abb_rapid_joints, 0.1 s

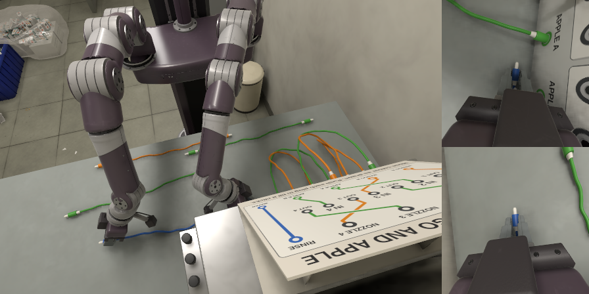R joints 8 66 8 74 108 -34 -31, 590 -387 894, 22 -57 -79, -96 0 -27, 14. L joints -27 82 8 38 138 -64 -37, 601 66 872, 21 57 -79, 97 -3 24, 19. Torso joints 780. Base. Camera 780 -62 1625, -48 9 -87, 25 97 -4
T_ROB_R: MoveAbsJ [8.2,65.8,7.6,73.7,108.0,-34.4,-31.0], vmax, fine, tool0;
T_ROB_R: g_MoveTo 14.5;
T_ROB_L: MoveAbsJ [-26.9,82.2,7.6,38.5,137.6,-64.1,-37.0], vmax, fine, tool0;
T_ROB_L: g_MoveTo 19.0;
Set_torso [780.3];
Set_base [0.0,0.0,0.0];

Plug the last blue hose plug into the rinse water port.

T_ROB_R: g_MoveTo 0.0;
T_ROB_L: MoveAbsJ [-26.9,82.8,7.2,38.0,138.0,-64.6,-37.6], vmax, fine, tool0;
T_ROB_L: g_MoveTo 19.2;
